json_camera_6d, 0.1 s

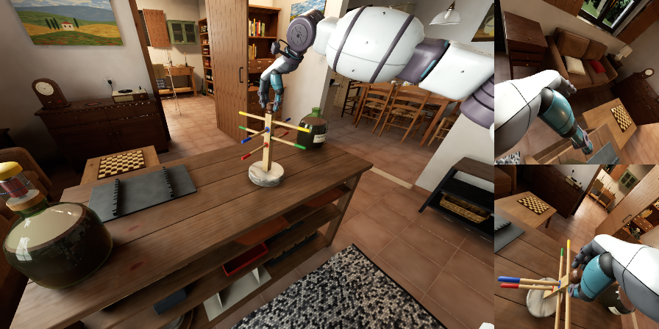R 92 -229 685, 2 84 55, -47 -47 74, 40, tips 21 28 153, 34 88 154, 9 88 154. L -692 79 183, -2 -5 100, 93 -37 0, 119, tips 21 14 152, 30 -130 154, 6 -130 154. Base. Camera 524, 0 -84 -55
{"right": {"position": [0.092, -0.229, 0.685], "rotation": [-0.882, 0.271, -0.387, -0.472, -0.474, 0.744], "gripper": 0.040, "thumb": [0.021, 0.028, 0.153], "index": [0.034, 0.088, 0.154], "middle": [0.009, 0.088, 0.154]}, "left": {"position": [-0.692, 0.079, 0.183], "rotation": [-0.374, -0.926, -0.049, 0.927, -0.375, -0.001], "gripper": 0.119, "thumb": [0.021, 0.014, 0.152], "index": [0.030, -0.130, 0.154], "middle": [0.006, -0.130, 0.154]}, "base": [0.000, 0.000, 0.000]}

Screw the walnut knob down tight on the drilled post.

{"right": {"position": [0.094, -0.230, 0.686], "rotation": [-0.653, 0.421, -0.630, -0.758, -0.352, 0.549], "gripper": 0.040, "thumb": [0.021, 0.027, 0.153], "index": [0.034, 0.088, 0.154], "middle": [0.009, 0.088, 0.154]}, "left": {"position": [-0.692, 0.079, 0.183], "rotation": [-0.375, -0.926, -0.048, 0.927, -0.375, 0.001], "gripper": 0.119, "thumb": [0.021, 0.013, 0.152], "index": [0.030, -0.130, 0.154], "middle": [0.006, -0.130, 0.154]}, "base": [0.000, 0.000, 0.000]}
